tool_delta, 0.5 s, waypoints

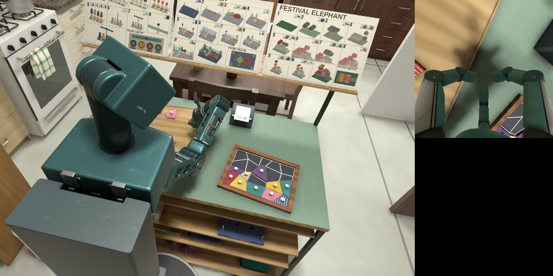R 49 888 934, 7 94 32, 99 -2 -15, 29, tips 0 -23 136, 20 11 136, -19 11 136. Base. Camera 965, 5 71 70, 100 -8 0

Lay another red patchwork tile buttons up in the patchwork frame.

R432355502496463545501t500501500i500501500m500500500 B500500500
